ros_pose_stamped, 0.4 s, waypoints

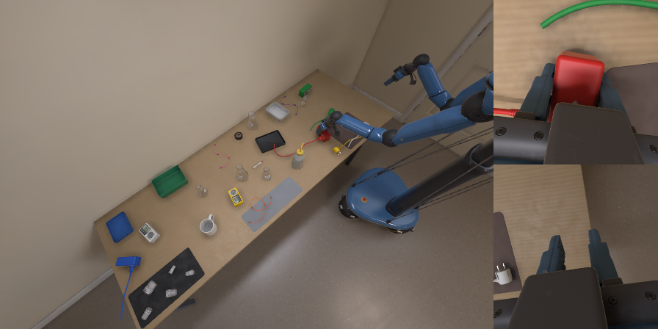R 527 -239 214, 42 0 -91, 0 -100 0, 31. L 615 269 35, 30 -7 -95, -28 -96 -2, 49. Base. Camera 159 1190 1257, 43 -24 -87, -62 -78 -9
right_pose: {position: {x: 0.5270, y: -0.2394, z: 0.2140}, orientation: {x: 0.976, y: 0.000, z: 0.217, w: 0.001}}
right_gripper: {position: 0.0314}
left_pose: {position: {x: 0.6149, y: 0.2695, z: 0.0355}, orientation: {x: 0.977, y: -0.144, z: 0.157, w: 0.014}}
left_gripper: {position: 0.0491}
base: {forward: 0.0000, left: 0.0000, turn_left: 0.000}

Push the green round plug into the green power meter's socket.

right_pose: {position: {x: 0.5278, y: -0.2391, z: 0.2137}, orientation: {x: 0.976, y: 0.000, z: 0.217, w: 0.001}}
left_pose: {position: {x: 0.6150, y: 0.2695, z: 0.0330}, orientation: {x: 0.977, y: -0.143, z: 0.158, w: 0.016}}
left_gripper: {position: 0.0671}
base: {forward: 0.0000, left: -0.0001, turn_left: 0.000}
